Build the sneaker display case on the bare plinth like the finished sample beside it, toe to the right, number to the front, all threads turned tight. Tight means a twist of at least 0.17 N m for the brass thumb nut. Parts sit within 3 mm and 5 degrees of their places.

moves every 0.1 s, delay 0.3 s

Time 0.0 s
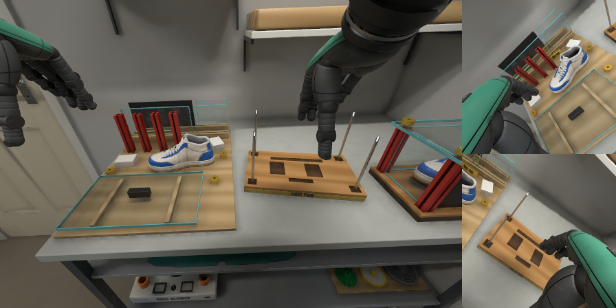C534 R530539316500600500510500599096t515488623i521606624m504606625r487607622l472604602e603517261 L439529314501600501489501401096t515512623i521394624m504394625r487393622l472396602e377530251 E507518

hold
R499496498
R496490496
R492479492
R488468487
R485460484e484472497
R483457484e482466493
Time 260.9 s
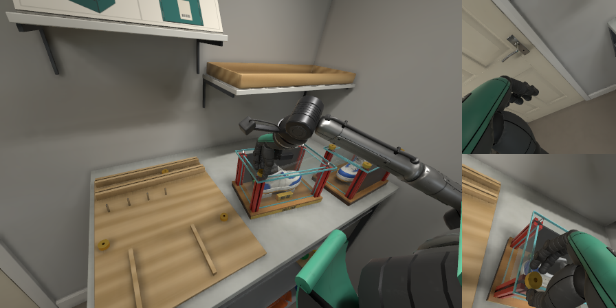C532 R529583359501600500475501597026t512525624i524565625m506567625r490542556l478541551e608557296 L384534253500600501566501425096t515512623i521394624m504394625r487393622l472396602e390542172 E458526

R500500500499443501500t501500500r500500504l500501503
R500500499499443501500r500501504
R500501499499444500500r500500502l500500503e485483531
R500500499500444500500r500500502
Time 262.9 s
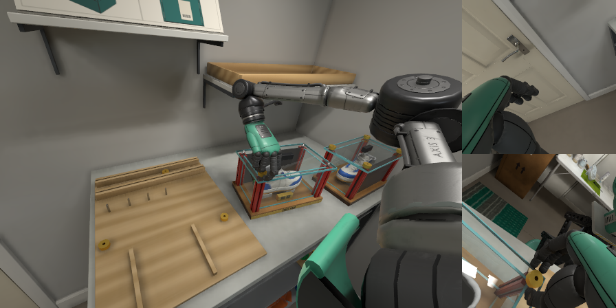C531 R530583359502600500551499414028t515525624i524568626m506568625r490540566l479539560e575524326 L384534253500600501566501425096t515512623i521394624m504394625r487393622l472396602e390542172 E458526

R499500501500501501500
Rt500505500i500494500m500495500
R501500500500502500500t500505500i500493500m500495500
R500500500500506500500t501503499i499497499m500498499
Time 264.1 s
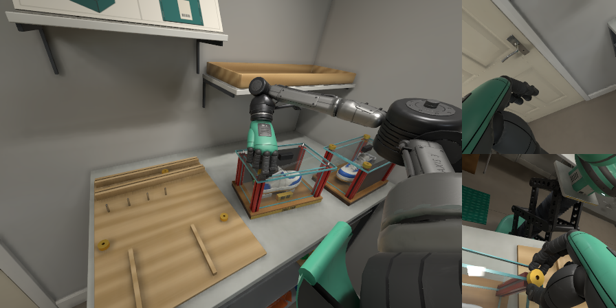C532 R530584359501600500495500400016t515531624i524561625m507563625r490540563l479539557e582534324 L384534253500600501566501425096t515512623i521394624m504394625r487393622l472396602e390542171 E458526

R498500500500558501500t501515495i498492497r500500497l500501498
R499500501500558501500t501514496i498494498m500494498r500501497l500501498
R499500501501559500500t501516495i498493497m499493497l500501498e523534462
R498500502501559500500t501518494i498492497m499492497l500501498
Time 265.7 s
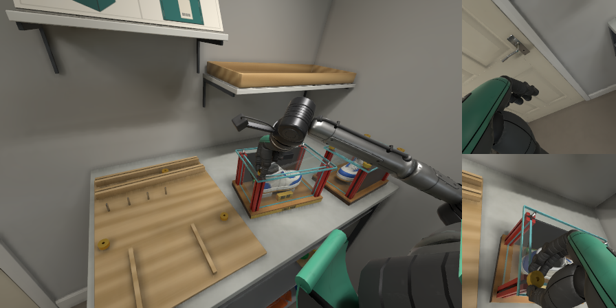C532 R529584359498600499513501599016t513530624i524559625m506562625r490542556l478542551e605553303 L385533253500600501566501425096t515512623i521394624m504394625r487393622l472396602e390542172 E458526

R501500501500510499500
R501500501500509499500
R501500501499509498500
R501500500499509499500
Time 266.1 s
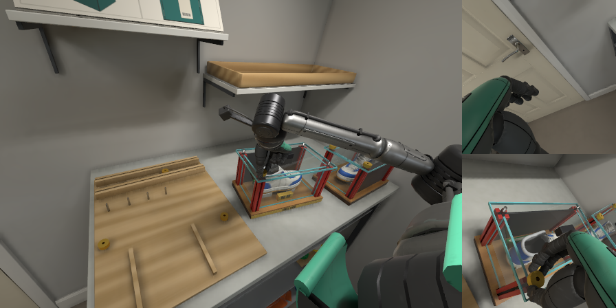C532 R530583359499600501551500586016t513530624i524559625m506562625r490542556l478542551e598546312 L385534253500600501566501425096t515512623i521394624m504394625r487393622l472396602e390542172 E458526

R501500500499509499500
R501500500500509499500t505521493
R501500500499509499500
R500500500499509499500
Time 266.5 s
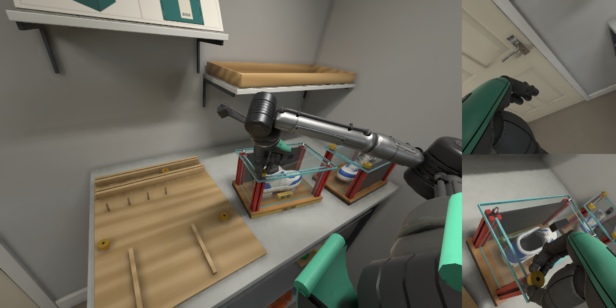C532 R530584359499600501561500579016t513530624i523559625m506562625r490543556l478542551e596545315 L385534253500600501566501425096t515512623i521394624m504394625r487393622l472396602e390542172 E458526

R500500500499509500500e492492507
R501500500500508500500t504518494m500492496e494493505
Rt504515495i499494498m500493497r500500499e498496503
Ri499495498e498498502
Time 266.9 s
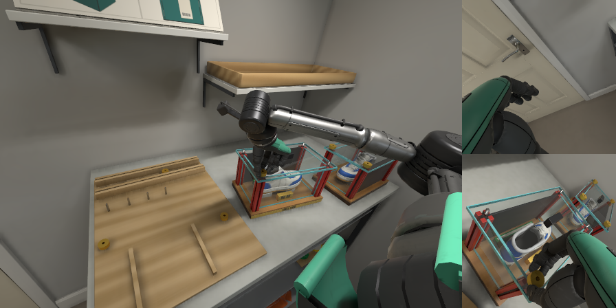C532 R530584359500600500571500571016t514530624i523560625m506562625r490543556l478542551e593543317 L385534253500600501566501425096t515512623i521394624m504394625r487393622l472396602e390542172 E458526

Rt503514496m500494498e499499501
Re499498501
Rt503515495e499498501
Rt503518495i499493498m499493497
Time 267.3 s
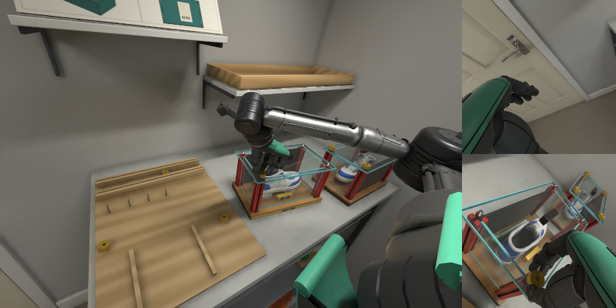C531 R529585360500600501576500565016t515530624i523560625m506562625r490543556l478542551e592542319 L384535253500600501567501425096t515512623i521394624m504394625r487393622l472396602e390543171 E458526

hold
Rt502514496i499495498m500494497
R501499501500499500500t501505498i499498499m500498499
R501499501500496500500t500499500i500501500m501500500
R500498500500490500500t500499500i500501500m500501500
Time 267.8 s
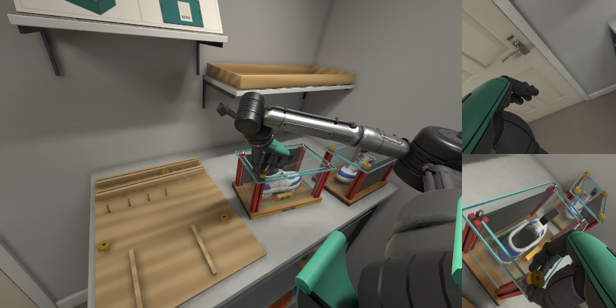C531 R529584360500600500575500566016t515530624i524560625m506562625r490543556l478542551e592542319 L384535253500600501567501425096t515512623i521394624m504394625r487393622l472396602e390542171 E458526

R500498500500483500500t500499500i500502500m500503500
R500498500500468500500t500499500i500503500m500503500e520521480 Le501500500
R500498500500454500500t500497499i500504500m500504500
R500499499500446500500i500503500e528542460
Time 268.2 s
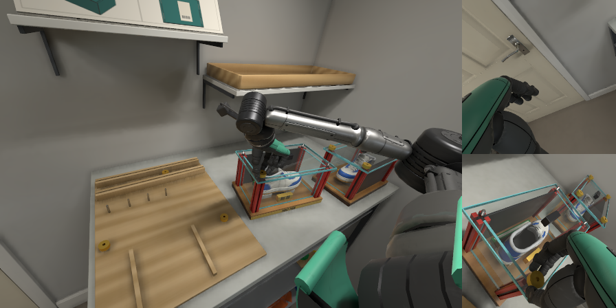C531 R529584360500600500571500570020t515528624i524561625m506563625r490543556l478542551e593543317 L384535253500600501566501425096t515512623i521394624m504394625r487393622l472396602e390542171 E458526

R501499499500444500500
R500500500501443500500t500500501i500503500r500498504l500499504
R500500500501443500500r500499504l500499503e513527466
R500500500500443501500r500498507l501498506e505522478
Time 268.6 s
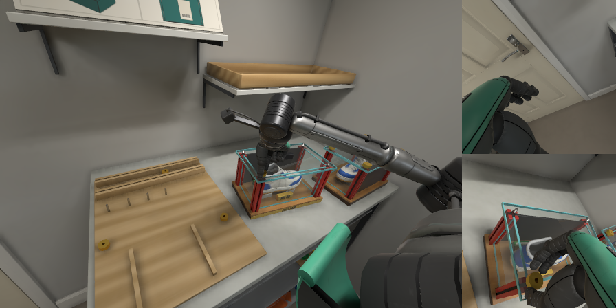C532 R529583360500600499524501597026t515525624i524565625m506567625r490543556l478542551e602553307 L384534253500600501566501425096t515512623i521394624m504394625r487393622l472396602e390542171 E458526

R500500500500443501500l500500503
R500500500500443501500m500501500r500500504l500500503e498503502
R500500499500443501500r500500502l500500502
R499499499499443501500r500500502e491489523
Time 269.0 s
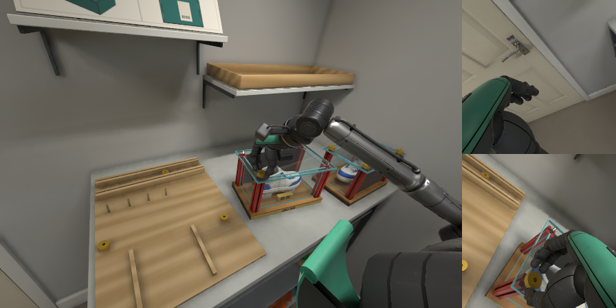C531 R529584360501600499449501586028t515525624i524568625m506568625r490541560l478540554e607564294 L384534253500600501566501425096t515512623i521394624m504394625r487393622l472396602e390542171 E458526

R500500500500444500500r500500502
R500499500500444500500r500500502l501500501
R501500500500443500500
R501500500500443500500
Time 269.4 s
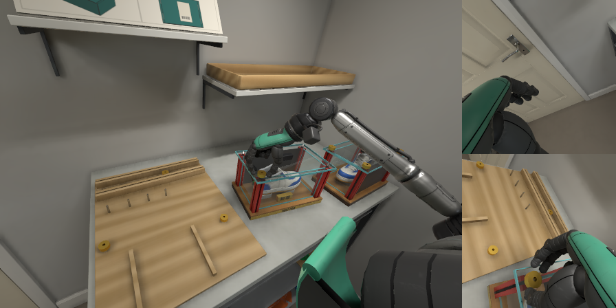C531 R529584359501600499403501525028t515525625i524568625m506569625r490541564l478540558e605563298 L384535253500600501566501425096t515512623i521394624m504394625r487393622l472396602e390542171 E458526

R501500500500444500500l500499501
R500499500500444500500
R500500500500444500500
R500501500500443500500
